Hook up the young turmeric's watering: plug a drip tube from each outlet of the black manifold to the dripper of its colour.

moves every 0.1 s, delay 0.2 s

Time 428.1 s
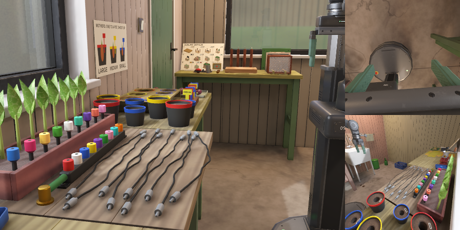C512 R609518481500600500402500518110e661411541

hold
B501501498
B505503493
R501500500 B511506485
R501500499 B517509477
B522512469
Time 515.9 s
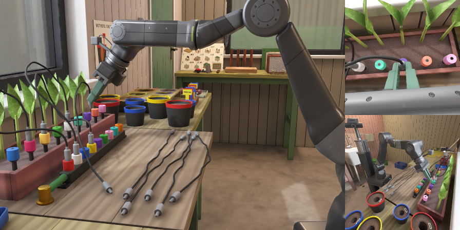C512 R438544500442581511519500598011e553485450

hold
R495502500
R490504501
R492506501
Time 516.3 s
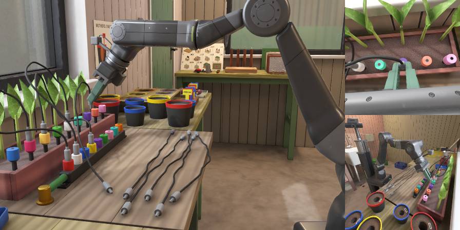C512 R436545501442581511519500598011e552486450

R497505500501500501500
R500505500
R501506500500500500500
R501509500499500499500
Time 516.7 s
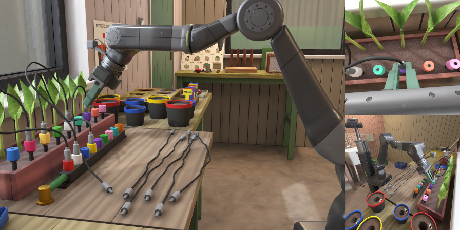C512 R434547501442580512519500598011e550487450

R500513499499500498500
R500515499
R500517499499500498500
R500516500
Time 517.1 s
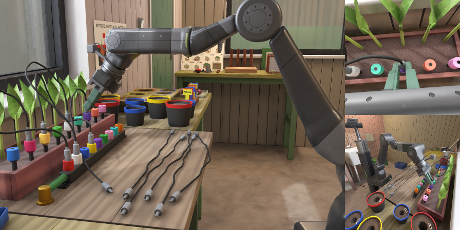C512 R435550501442581511519500598011e549488451

hold
R500507499500500498500
R500499499501500500500
R500497499
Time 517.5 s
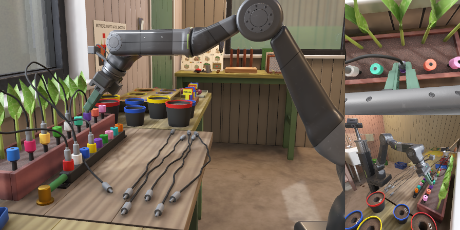C512 R435550501441580512519500598011e549488451

hold
hold
R500501499500500500500
R500504499499500499513
R500505499
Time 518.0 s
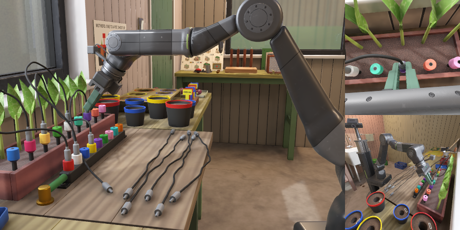C512 R435550501442581512519500598011e549488451

hold
hold
R503495499
R510484498501500501500
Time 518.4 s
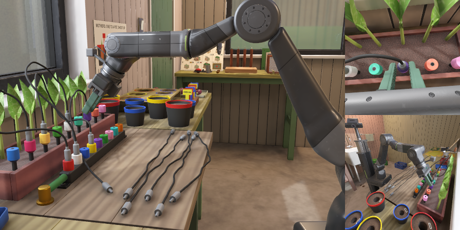C512 R434552501443581511519500598024e549488451

R518472496501500502500
R528463494
R534460492
R539457489501499499500
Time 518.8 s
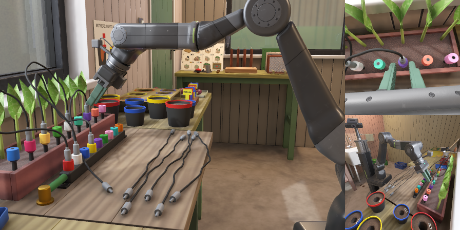C512 R443540499441580512519500598024e557483449

R540460483503497498500
R532478471508491493500
R521498460513485488500
R511510459516482486500
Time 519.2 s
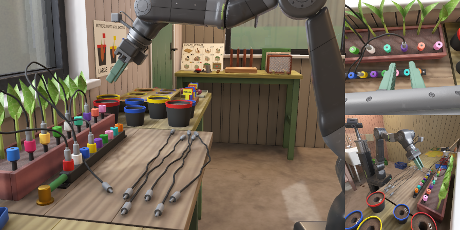C512 R457527492444582513513493599024e573474442

R507512463517481486500
R506514466518481486500
R506514466518481486500
R506513465517480486500
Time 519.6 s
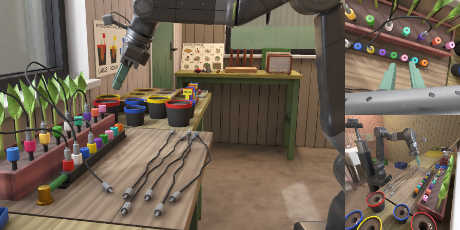C512 R461533473459588523477466591024e574473435

R505513465517480485500
R505513466517481486500
R505512466517481486500
R505512465517481486500
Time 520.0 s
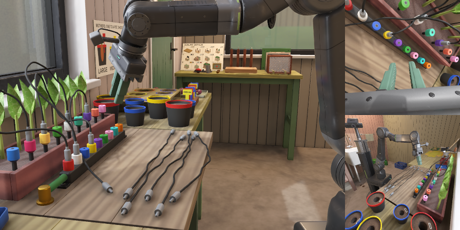C512 R463538460469589534447454572024e572474429

R504513465517481486500
R504513465517480486500
R504513465518480486500
R504513464518481486500
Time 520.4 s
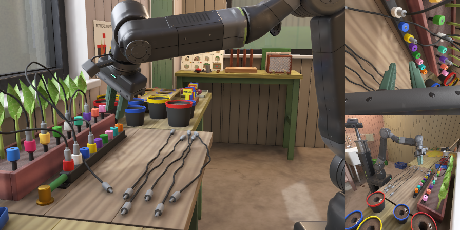C512 R464544444476584549420454539024e568476422

R504513464517481486500
R504513465517481486500
R504513465517481486500
R504514464517481486500
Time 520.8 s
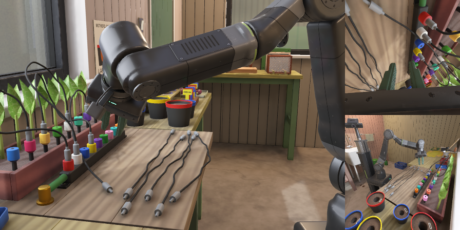C512 R466550428476574563405468502024e564479412

R504515463517481486500
R504522465515483488500
R503529469512486490500
R500530484507491494500
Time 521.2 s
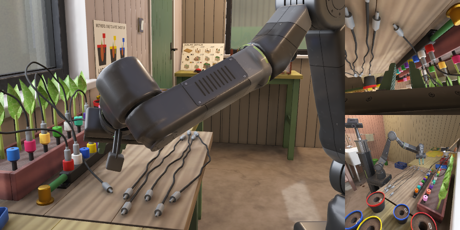C512 R467559410470560574406494467024e560484402

R498526498
R500515504500499499500
hold
R501499501
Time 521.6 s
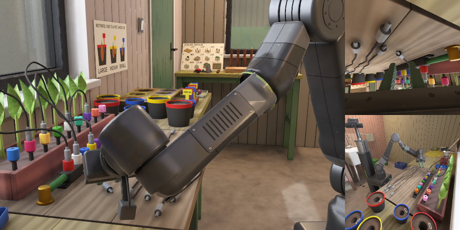C512 R466568408469558575408500461024e556488397

hold
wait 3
R501499502
hold
hold
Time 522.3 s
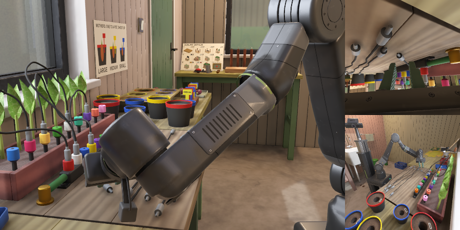C512 R467568409469559575408500461024e556488398

hold
R500499501497505499500
R500498503493510498500
R500497505488514497500
R500495506485517497500
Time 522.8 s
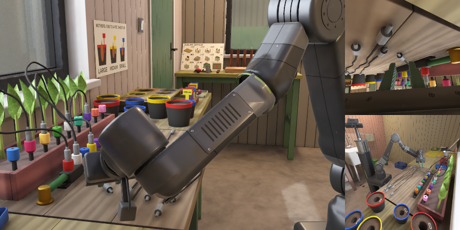C512 R466568409473561574406500466024e555488398

R500495506483520497500
R500496506482523498500
R501496506481523500500
R501495506482523501500
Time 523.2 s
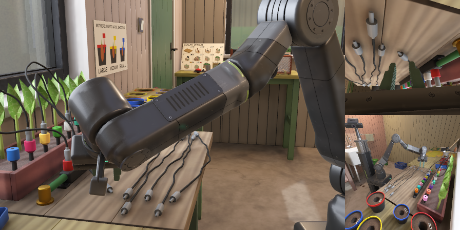C512 R466567411495578562400499493024e550490402

R501495506483524503500
R500497505483525504500
R501496505485525506500
R501496505487525506500
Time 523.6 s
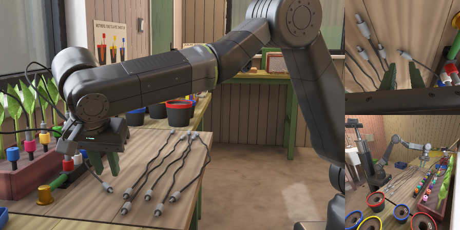C512 R466565413511592538404499529024e548490409

R501497504488526507500
R500497504489527508500
R500498504492527508500
R500499504494528507500
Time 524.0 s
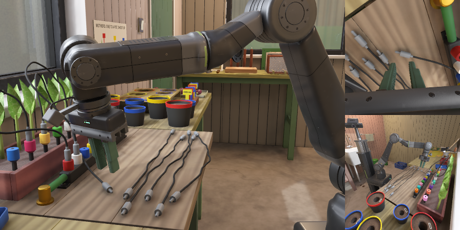C512 R466564415510599512427500568024e550486415

R500499504496529505500
R499499504498529504500
R499500503499529502500
R499501503500529500500
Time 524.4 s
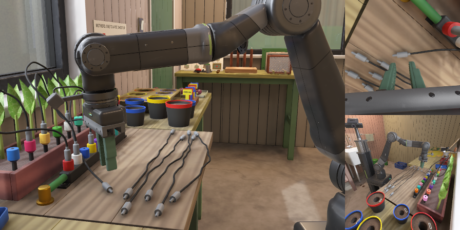C512 R465564417505600502463500593024e553484419

R498502503500529498500
R498502503500529496500
R498502504499529494500
R498503504498529492500
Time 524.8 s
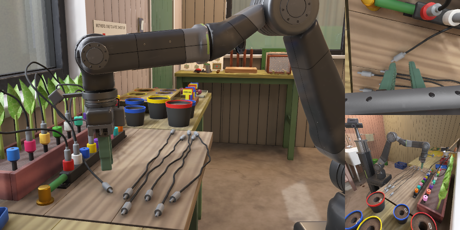C512 R464565418507600500501500600024e550486419

R498503503497528491500
R497503503496527490500
R497503504494527490500
R497504503493526490500
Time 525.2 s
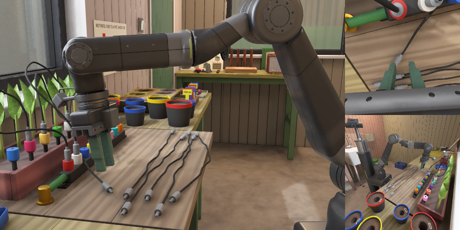C512 R463566419517598491543500590024e543491422

R497504503492525491500
R497503503491523492500
R498502503492518494500
R499501502494512496500
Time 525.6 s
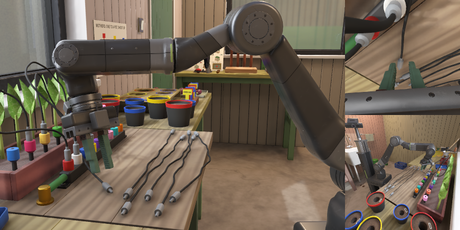C512 R461568421525592470577500564024e537495428

R500500501497507498500
hold
R501500500
hold
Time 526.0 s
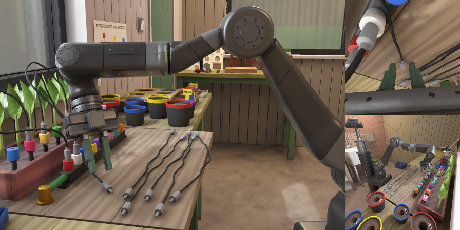C512 R461569422524589462584500554024e537496430

hold
R501499500
hold
R501499499
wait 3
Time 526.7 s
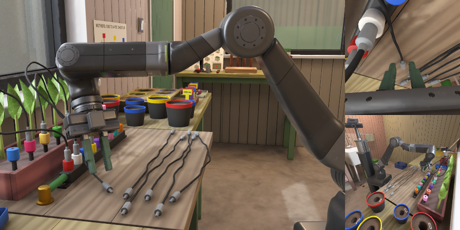C512 R461569421524589462584500554024e537496430

R505502495500499500500
R508505490500497500500
R509507488500497500500
R509508488500497500500
R507508492
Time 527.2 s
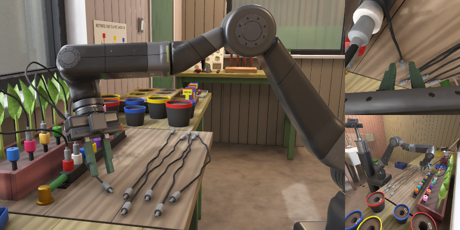C512 R463571419525589462583500556024e538495428

R504509496
R502508498
R501506499
hold
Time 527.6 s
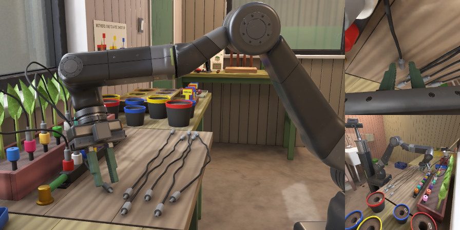C512 R465575416526589463582500558024e538494427

hold
R501499500500500500476
hold
hold
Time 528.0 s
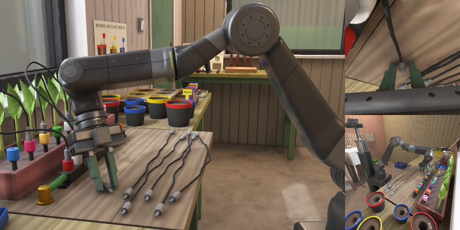C512 R465576415526589463582500558024e538495427

hold
hold
hold
hold
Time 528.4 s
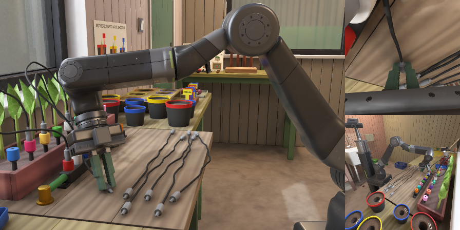C512 R465576415526589463582500558011e538495427

hold
R501488501501499501500
R501475502503499503500
R500469506509497509500
R499470512514495516500
R498475520517493520500
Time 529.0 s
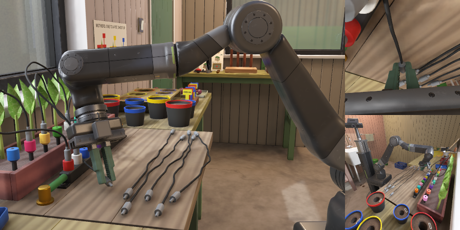C512 R465568417521593469580501560011e543491426

R497481527518492521500
R496486532519493521500
R495488533519493521500
R495489533519492522500
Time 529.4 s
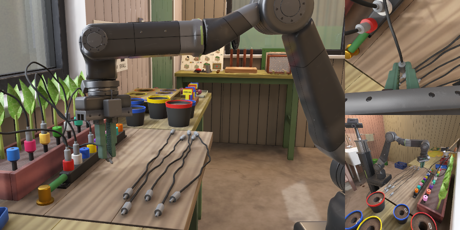C512 R463559426497600492573507568011e558481425

R495490534519493522500
R495489535519493522500
R494489536520493522500
R494489536520493522500
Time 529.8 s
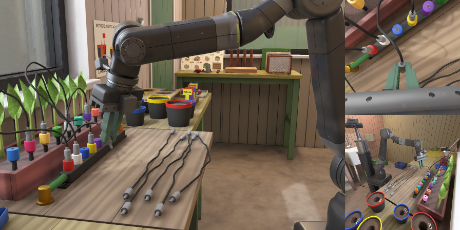C512 R461554442461590521561508579011e571474426

R493490534518493521500
R492495530514494517500
R490501527511496513500
R489504525509496511500
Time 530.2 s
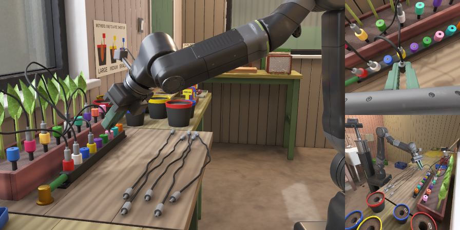C512 R458550456437569536551503586011e577472429

R488510519506497507500
R488514515
R491510509
hold
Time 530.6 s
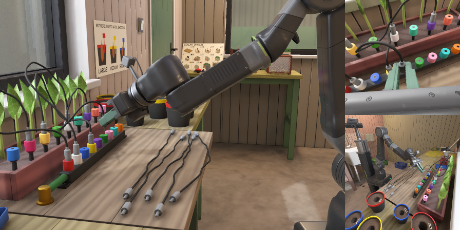C512 R452555466427556539547499588011e571474434

R501499500
hold
R500500501
R496501503
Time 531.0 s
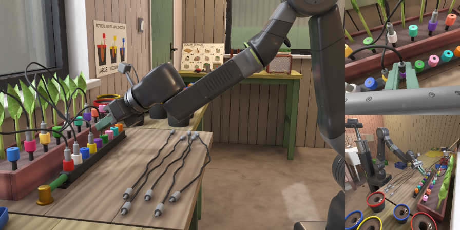C512 R451556467427556539547500588011e570475435

R492503505
R493505504
R497506502
R500505500
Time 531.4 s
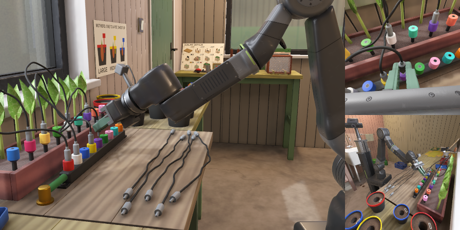C512 R448558469427556540547499588011e567476436

R501506500
R501508500499500499500
R500512500
R500516500499500498500
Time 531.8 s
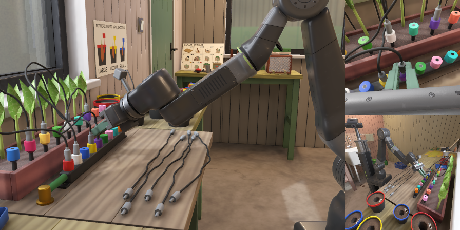C512 R448560469427556539547500588011e565477436

R500518500499500497500
R500518500
hold
R500508500499500498500
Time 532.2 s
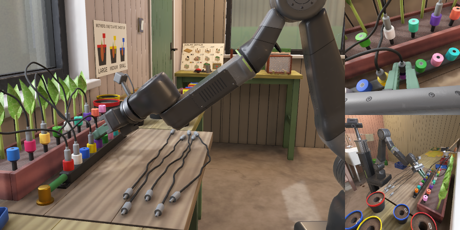C512 R448562469427556540548499588011e564477437

R500499500499500500500
R501497500499500501500
R501496500
hold
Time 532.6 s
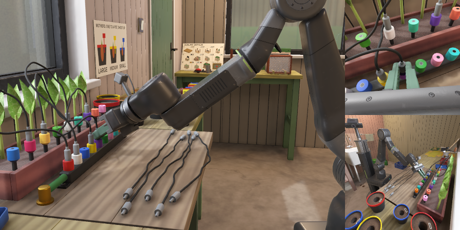C512 R448562469427556539548500588011e565477437

hold
R500500500500500500500
R500504500500500499513
R500505500
hold
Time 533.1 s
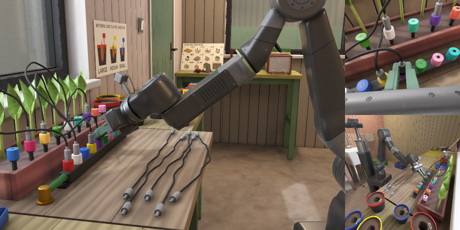C512 R448562469427556539548500588011e564477437

hold
R502499499
R511488495
R520478491501499500500
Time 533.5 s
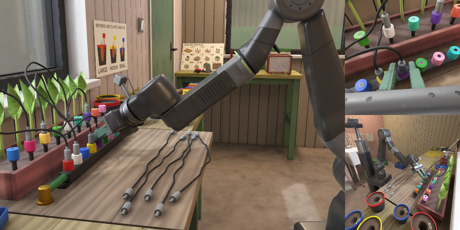C512 R448563469428557539548500588024e564478437

R529477495504496495500
R534482502506493489500
R530490508507491485500
R522497512508490483500
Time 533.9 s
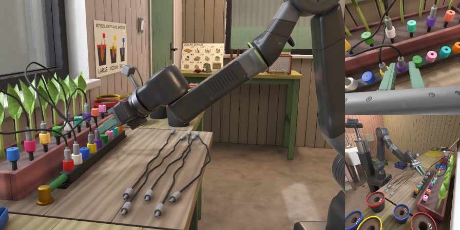C512 R457555467429559538544494590024e577472434

R516501514509490482500
R516502518510488480500
R517502520511486477500
R518502521511485476500
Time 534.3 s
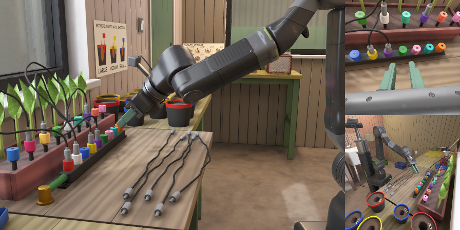C512 R467554472440571536525474593024e582471433

R518502522511485476500
R517501522512485476500
R517501522512486476500
R517501522512486476500
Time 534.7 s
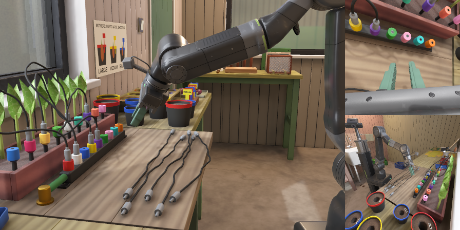C512 R475555483462584538487454588024e579472435

R516501522512485476500
R516501522512485476500
R516501521512486477500
R516501521512486477500
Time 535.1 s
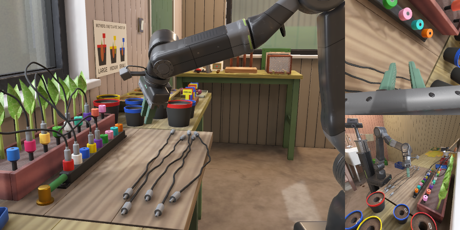C512 R482556493484587547451452572024e573474437

R515501521512485476500
R515502520512485476500
R515502520512486477500
R515502520512486477500
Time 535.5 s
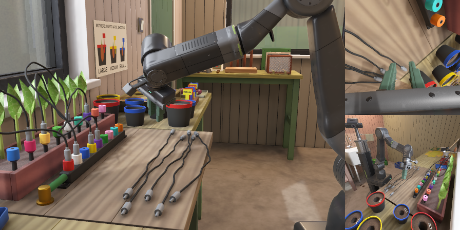C512 R489557502502580560421464550024e568476439

R515504520511486477500
R514510520511486478500
R512516520510487480500
R509521516507492487500
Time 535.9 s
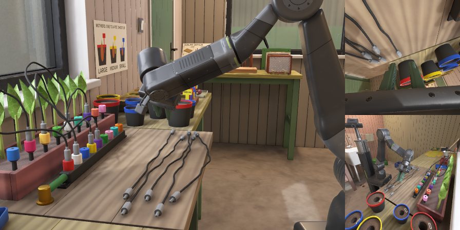C512 R495559511513566574404489527024e563478441

R506523511503497494500
R503515505
hold
hold
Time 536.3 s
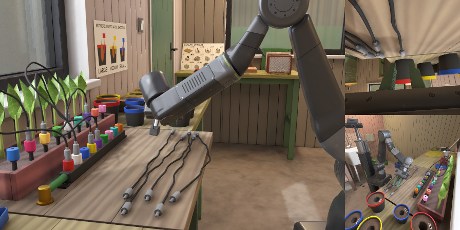C512 R497568516516559579402501519024e558481444

hold
R501502507500499500500
R503504515
R504505519
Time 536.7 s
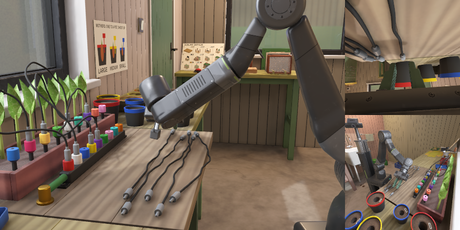C512 R497568516515559579402500519024e558481445

R504506518501499501500
R503509514
R503510508
R502508503
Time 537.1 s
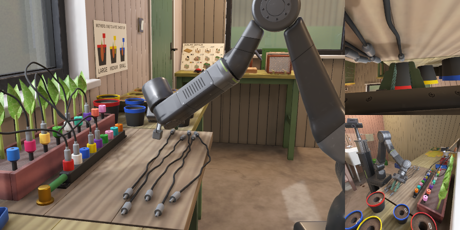C512 R499571524514559580402500517024e557483449

R501506501
R500503500
hold
hold
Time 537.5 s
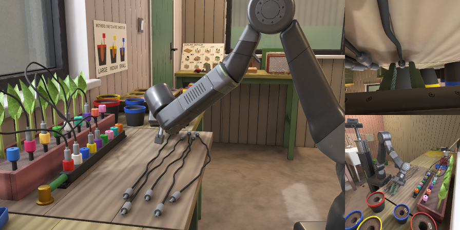C512 R499575526514559580402500517024e555484450

R501499499500500500476
hold
hold
hold
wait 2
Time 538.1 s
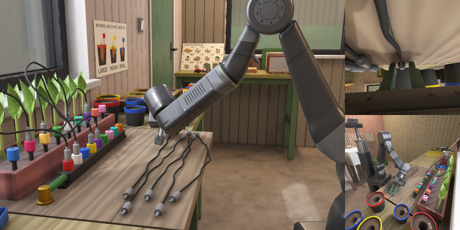C512 R499575526514559580402500517012e555484450

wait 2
R501487500499501501500
R500474499498503503500
R498466498494508509500
R495465496490513515500
